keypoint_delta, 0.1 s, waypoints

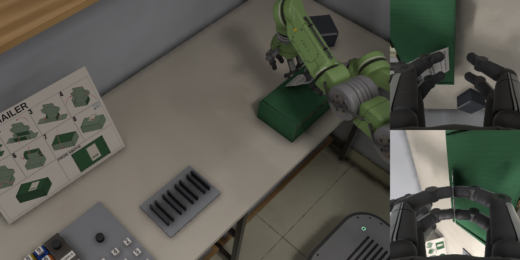R 382 1094 1041, -49 71 51, 48 70 -52, 0, tips 18 -8 130, 18 4 130, -18 6 125, -18 -7 127. L 296 1068 1066, 12 99 12, -70 -1 71, 34, tips 18 25 147, 18 -25 147, -18 -25 146, -18 25 146. Base. Camera 1237, 0 80 60, 100 0 0

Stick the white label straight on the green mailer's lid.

R512521489498500499498501499t500509494i500487490m500495497r500507495 L521514514500500500500500500t500500500i500500500m500500500r500500500 B500500500
